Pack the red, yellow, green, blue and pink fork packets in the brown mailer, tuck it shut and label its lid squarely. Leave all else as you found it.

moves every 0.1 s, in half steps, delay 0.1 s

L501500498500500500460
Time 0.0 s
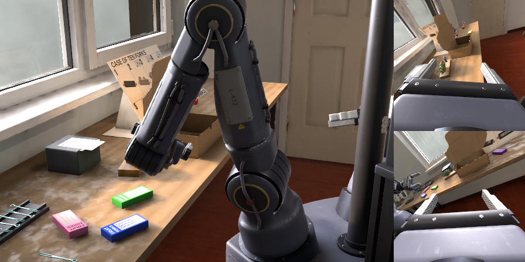C519 R594604584403520517524543587110e646521542 L480595527510518598590540483110e507516450

L493502494499498498460
R501498498 L485504487497494495460
L468506474492486491461
L451510460488478486500
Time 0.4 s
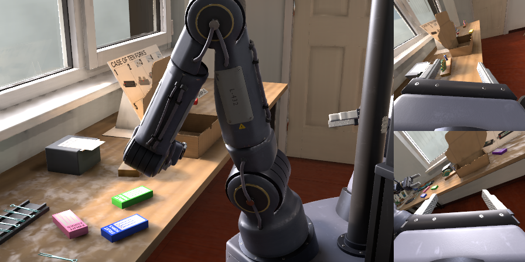C519 R594604584403520517524543587110e646521542 L478595525508520598591538485083e507516450

L443510452484474483500
L443510447484474483500
L446510444484472483500
L446510442484472483500
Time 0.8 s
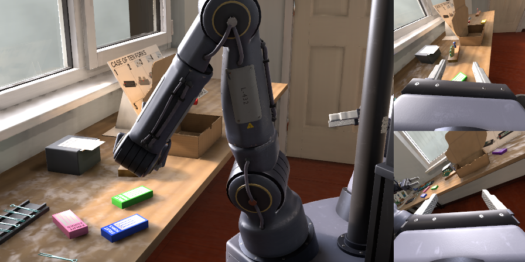C519 R594604584403520517524543587110e646521542 L466598515493531595597525499065e512515448

L449510441484472483500
L450514437484472483500
L454516436484472483500
L454518436484470483500
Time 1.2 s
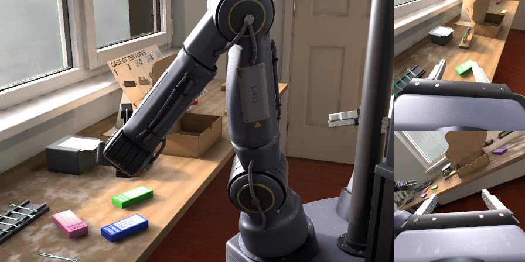C519 R594604584403520517524543587110e646521542 L455600503479543588598514517065e516514448

L454522438486470485500
L453528442486472485500
L450534450484472483500
L443538460484470485500
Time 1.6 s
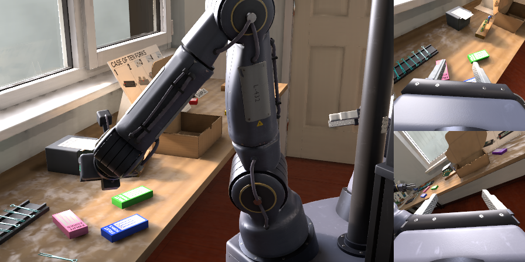C519 R594604584403520517524543587110e646521542 L445606490467555576593505537065e516514449

L444544479486472485500
L447546497486472485500
L460540507487476488500
L476530512490482493500
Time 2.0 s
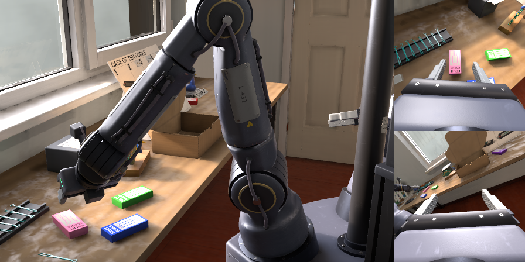C519 R594604584403520517524543587110e646521542 L433615487460567562584500555065e508515450

L487518509493490496500
hold
hold
hold
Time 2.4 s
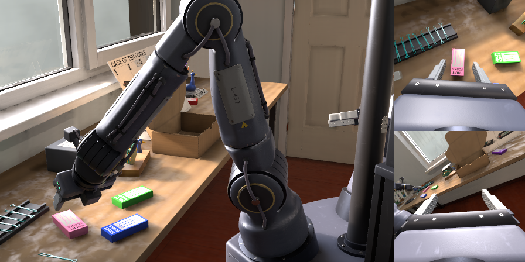C519 R594604584403520517524543587110e646521542 L431618488458571557580500560065e504516451

hold
L493510508
L485524516500498500500
L472540529
L465552540500498500500
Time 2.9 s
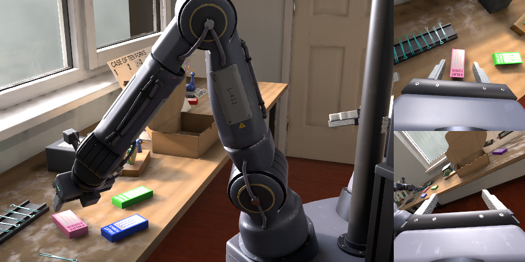C519 R594604584403520517524543587110e646521542 L429621490458571556580500560065e501517452

L465554542
L471546533500498500469
L482532524
L489520516
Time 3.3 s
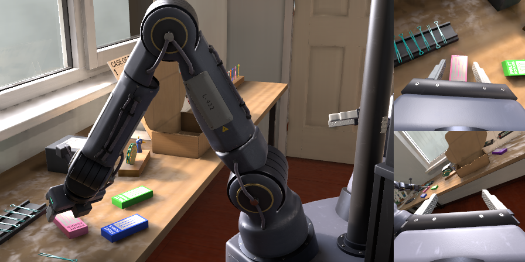C519 R594604584403520517524543587110e646521542 L422632498457571556579500561065e487523457

L494508507
hold
hold
hold
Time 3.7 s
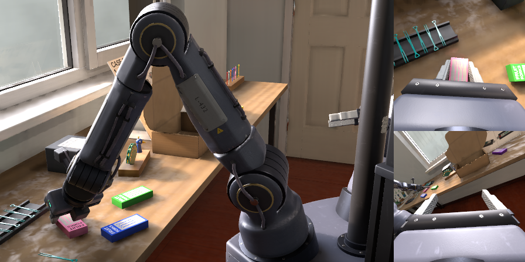C519 R594604584403520517524543587110e646521542 L421634500457571556579500561042e483525458

hold
L502492499
L504478495
L509452492502502501500
L514432496504502501500
L529430521506502500500
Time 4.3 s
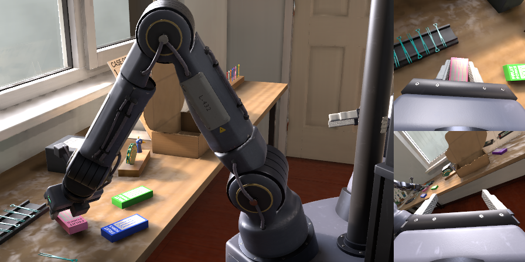C519 R594604584403520517524543587110e646521542 L421630500457571556579500561042e488522457

L542440548509502497500
L552444563509502498500
L558450563506500500500
L560454564502500501500
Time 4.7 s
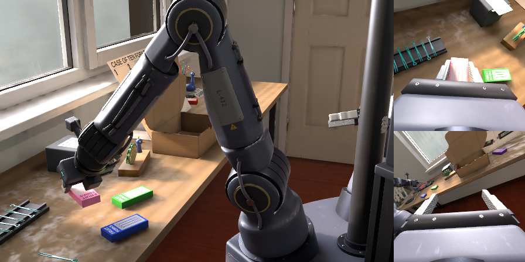C519 R594604584403520517524543587110e646521542 L429616508458568561580496560042e501517452

L557458561498500499500
L547464554496500499500
L535472544496500501500
L528476538496498501500
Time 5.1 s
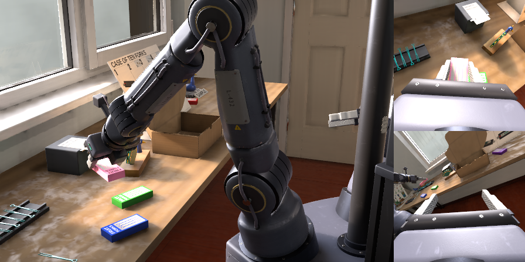C519 R594604584403520517524543587110e646521542 L441607521458568560580496560042e510515448

L528478533496498501500
L523480528496498501500
L517486520496500499500
L509494511
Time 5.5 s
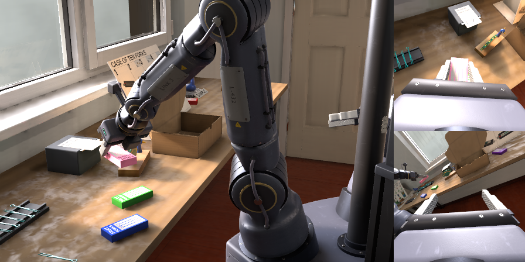C519 R594604584403520517524543587110e646521542 L447603528457570557579500561042e515514450

L503498503
hold
hold
B501498502
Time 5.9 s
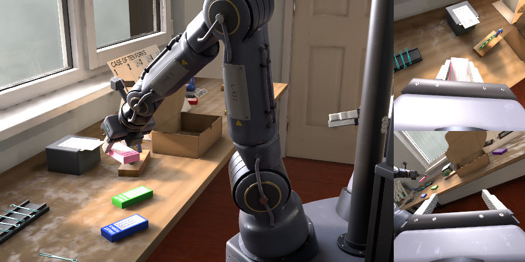C519 R594604584403520517524543587110e646521542 L448602529458571556580499561042e516513451

B503492507
B507484515
B511475523
B515468531
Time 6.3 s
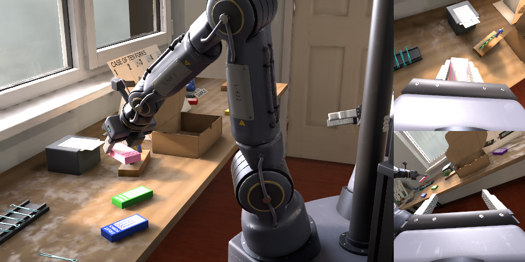C519 R594604587403520515522542588110e647521546 L449602529456571556578499562042e518513452

B518461538
B521453545
B524448550
B527443556
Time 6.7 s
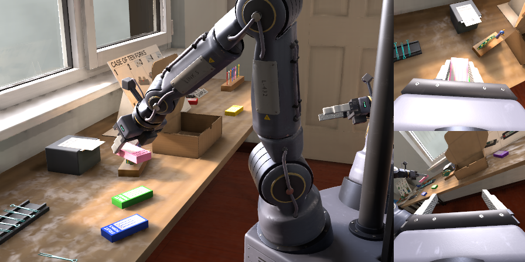C519 R592604603402520504513543590110e649521568 L454602529451571551571499570042e532513461

B530439559
B530438560
B531435563
B530437562
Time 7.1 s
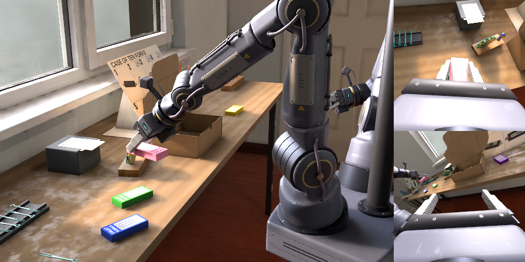C519 R585604627403520487497543590110e648521603 L462602531443571541558499582042e550513477

B530437561
B530438560
B528442556
B525447551
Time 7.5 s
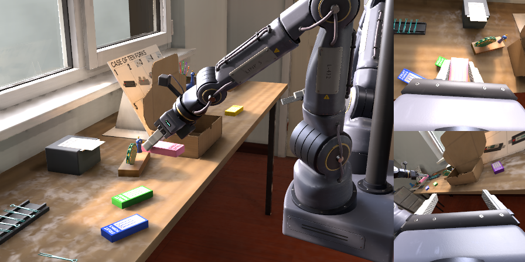C519 R574604651407520470481543588110e640521638 L471602534436571530542499591042e567513496

B522452546
B519459540
B516465534
B512473525
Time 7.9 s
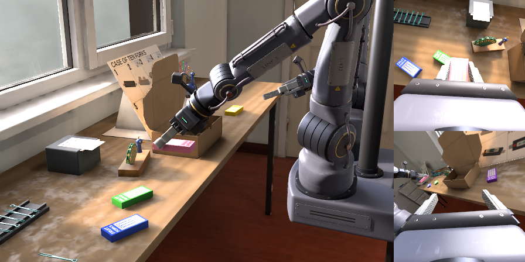C519 R563604668412520457468543585110e630521664 L476602538433571521529500596042e577513514

B508481519
B504490510
hold
hold
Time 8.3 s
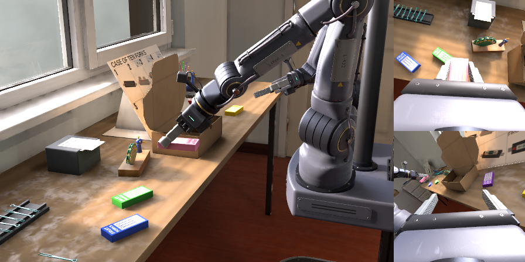C519 R557604674414520452463543583110e624521674 L478602539431571517523500597042e581513521

hold
hold
hold
R490500514503502497460 L494500507501498504500
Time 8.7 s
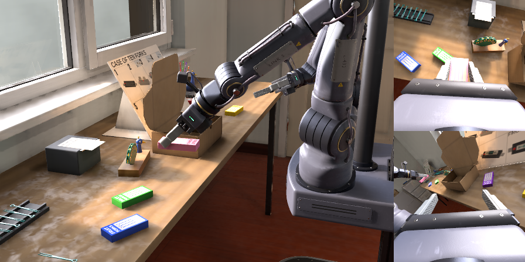C519 R557604674414520452464543583110e624521674 L478602539431571517524499597042e581513521

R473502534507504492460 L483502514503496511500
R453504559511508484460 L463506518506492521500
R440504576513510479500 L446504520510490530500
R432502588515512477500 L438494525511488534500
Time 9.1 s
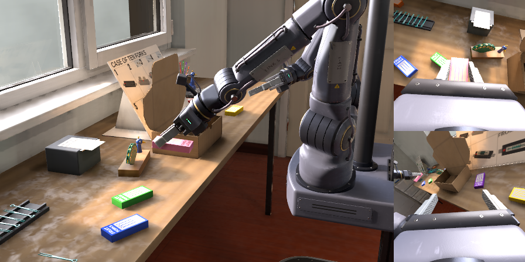C519 R550605683415529457470541586110e624521674 L473603542424563516520499598042e576514519

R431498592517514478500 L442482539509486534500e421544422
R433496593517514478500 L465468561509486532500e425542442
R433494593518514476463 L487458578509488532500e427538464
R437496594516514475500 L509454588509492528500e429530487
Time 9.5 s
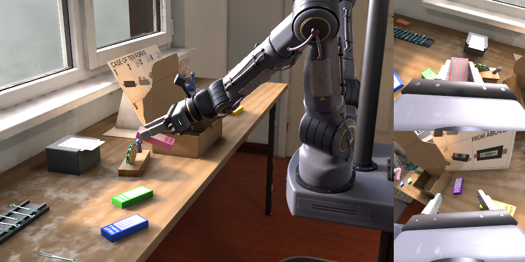C519 R536605703418548468484535592082e620523677 L463599552410542512511495599042e560522505

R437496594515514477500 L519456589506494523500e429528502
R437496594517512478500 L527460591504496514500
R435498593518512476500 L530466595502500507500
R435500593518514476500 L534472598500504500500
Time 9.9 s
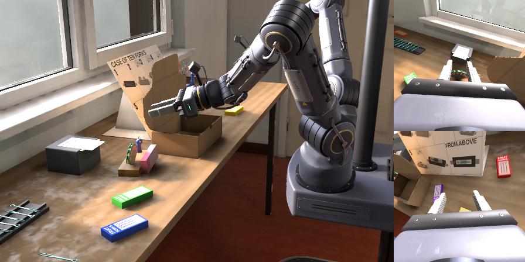C519 R522604723426564481497526597066e613526683 L468590572405529510508492599034e546528505

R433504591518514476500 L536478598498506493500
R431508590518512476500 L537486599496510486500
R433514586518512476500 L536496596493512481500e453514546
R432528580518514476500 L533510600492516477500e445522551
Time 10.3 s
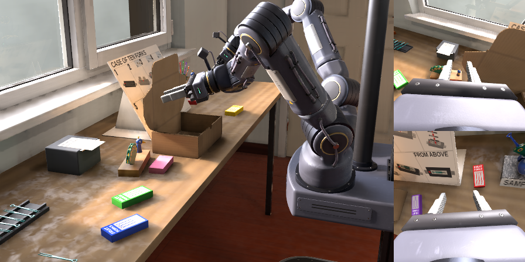C519 R507605742437578495509513599066e597534689 L475587593408535514513494599034e536530514

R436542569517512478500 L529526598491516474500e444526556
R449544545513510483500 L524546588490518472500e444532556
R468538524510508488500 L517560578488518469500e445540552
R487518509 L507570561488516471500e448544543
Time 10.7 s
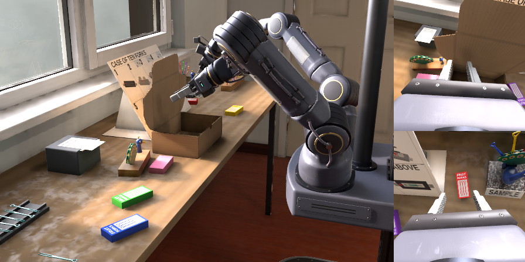C519 R495614755449586508518502598066e578548693 L481594613419554521524498597034e524535526

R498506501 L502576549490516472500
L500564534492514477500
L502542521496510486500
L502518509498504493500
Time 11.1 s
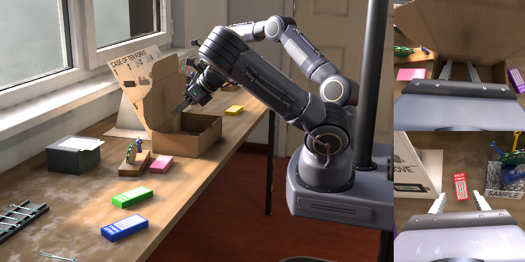C519 R494615756450586510519500598066e575550693 L481608623432569524534500594034e515544534

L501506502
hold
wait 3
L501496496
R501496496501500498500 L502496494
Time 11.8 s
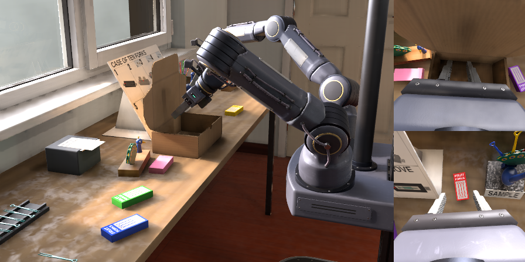C519 R494615756450586510519500598066e575550693 L481610624434571524535500594034e513545535

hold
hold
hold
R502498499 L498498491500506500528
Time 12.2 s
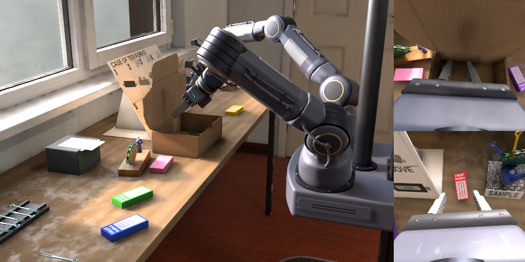C519 R494615756451587510519500598066e575550692 L481610623434571524535500594034e514545535

L497500482500514500500
L493500469498524499500
L490500457497532497500
L488498450495536496500e523502415
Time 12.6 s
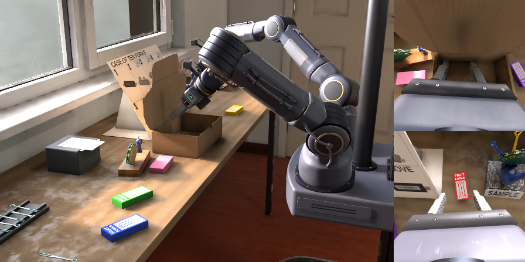C519 R494615756451587510519500598066e575550692 L480610620437571530543501590058e515544528

L490498451497536497500e524506418
L490496451496538499500e527508423
L490494451496538499500
L490496451497536497500
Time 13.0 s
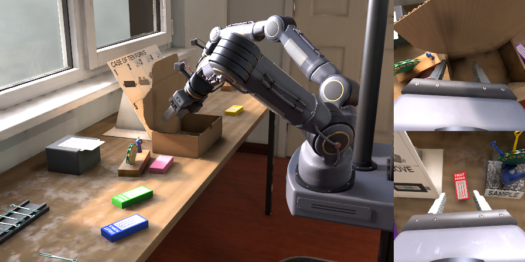C519 R494615756451587510519500598066e575550692 L478610610448574543566503575062e521545511

L490496451497536497500
L491496452496538499500
L490494449494538498500
L492496450494538498500
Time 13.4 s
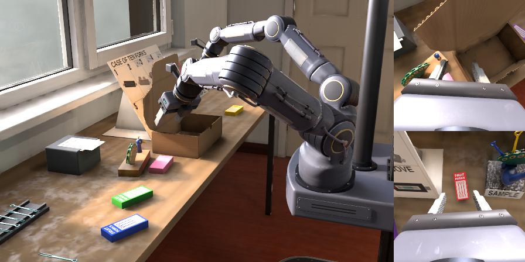C519 R494615756451587510519500598066e575550692 L475609600462576553583503555062e525551496

L492496450496538499500
L492498450496538499500
L492498450494536498500
L492498450494536498500
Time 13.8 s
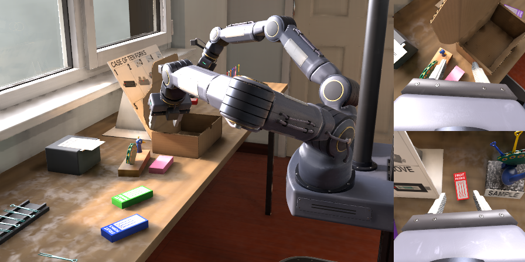C519 R494615755451587510519500598066e575550692 L473608589479578559595503530062e524564486

L491500447497538497500
L490506449497538497500
L491512452494538498500
L496524463494538498500
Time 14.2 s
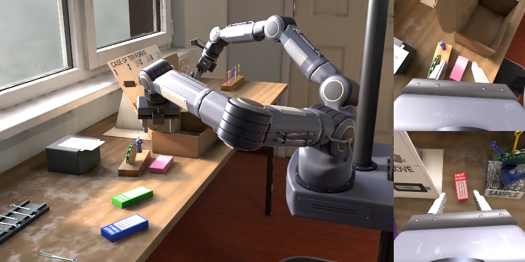C519 R494615755451587510519500598066e575550692 L471608578496580560600502504062e523574484

L501534477496534499500
L504532493496528499500
L505522504496518499500
L505510506498508499500
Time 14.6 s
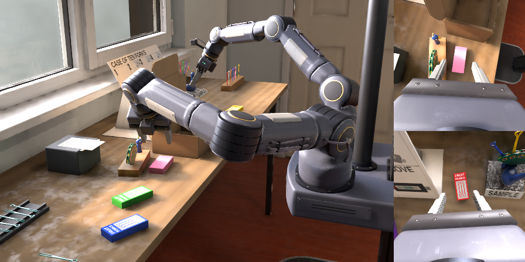C519 R494615755451587510519500598066e575550692 L470614573512581557598500479062e518581486

hold
hold
L502512507
L506526516
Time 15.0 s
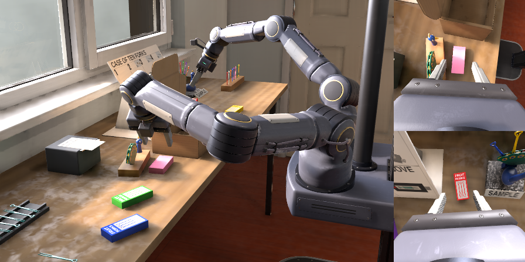C519 R494615755451587510519500598066e575550692 L471616574514582556597500475062e517581487

L510546530
L513560539
L513560541
L511550534500500500472
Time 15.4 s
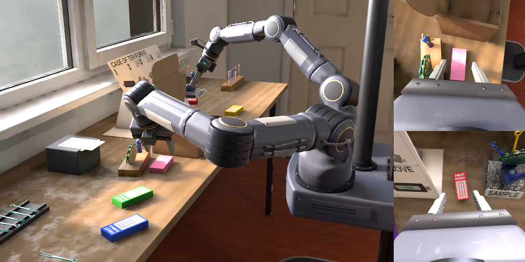C519 R494615755451587510519500598066e575550692 L472625580514582555597500475062e515586489

L509536526
L506524516
L504510507
hold
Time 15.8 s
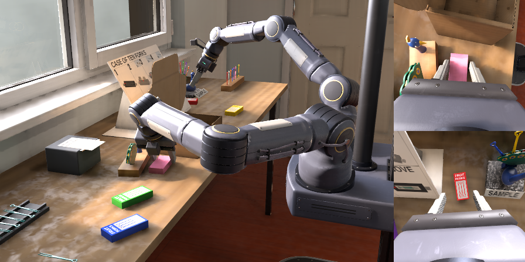C519 R494615755451587510519500598066e575550692 L474634585515582555597500475043e513590491

hold
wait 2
L502490499
L502474494
L498452491500496500500e506482495
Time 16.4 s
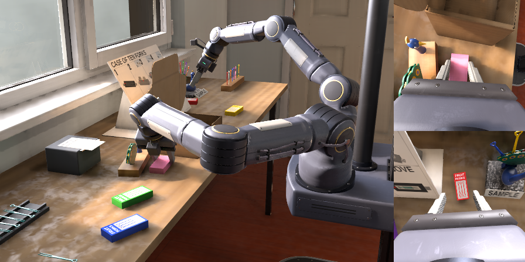C519 R494615755451587510519500598066e575550692 L474634586515582555597500475042e513589491

L497438489500488500500
L497440495500478500500
L500446506500468500500
L503454518502464501500
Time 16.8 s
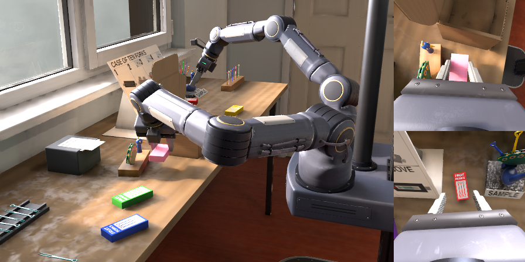C519 R494615755451587510519500598066e575550692 L473623584510582556599500484042e515583489

L505460525502462501500
L508464529500462500500
L511468534500462500500
L511472534500464500500
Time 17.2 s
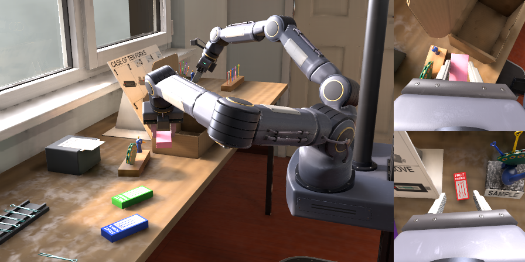C519 R494615755451587510519500598066e575550692 L474614589494582557599500511042e518572489

L510474536499464502500
L511478539499464502500
L511482539500464500500
L511482539500462500500
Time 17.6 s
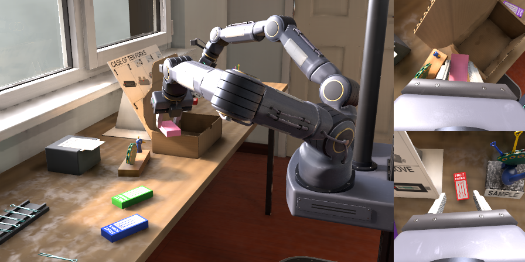C519 R494615756451587510519500598066e575550692 L476609597479582553593500537042e521559494

L513484539500462500500
L513488539500462500500e502452557
L515492540502462501500e499460560
L513494539502462501500e496466563
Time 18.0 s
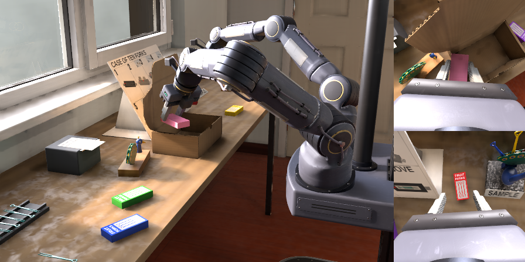C519 R494615756451587510519500598066e575550692 L478606606465582545579500561042e522546505

L513496539500462500500e493472567
L515502540500462500500e487482571
L516506538500462500500
L514510538500462500500
